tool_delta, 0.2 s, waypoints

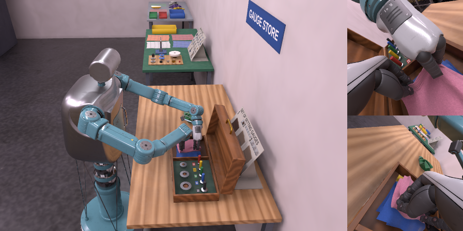R 51 1078 1342, 0 100 0, 5 0 100, 0, tips 13 36 123, 22 41 122, 4 48 126. L 136 1079 1346, 0 100 0, -12 0 99, 0, tips 14 -36 125, 24 -49 125, 7 -51 125. Base. Camera 1143, 0 53 84, 100 0 0

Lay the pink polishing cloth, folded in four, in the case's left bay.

R499486507500500500500t504519493i499496498m501489494 L501485507500500500500t503476490i496511495m498509495 B500500500
